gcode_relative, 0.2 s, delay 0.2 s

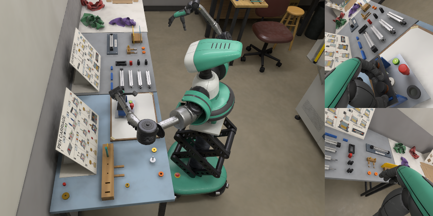R 404 -459 329, -1 1 -100, 100 0 -1, 96, tips 15 -12 123, 21 106 124, 4 106 125, -13 107 122, -28 104 102. L 510 188 97, 0 0 -100, -44 90 0, 30, tips 15 -24 124, 24 -69 125, 6 -70 126, -10 -40 65, -22 -40 58. Base. Camera -90 1158 1286, 22 -64 -73, -92 -38 6

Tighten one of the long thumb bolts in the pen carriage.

T2 G91 G1 X-0.4 Y-0.6 Z-0.5 A-0.1 B0.4 C18.8 S30.0
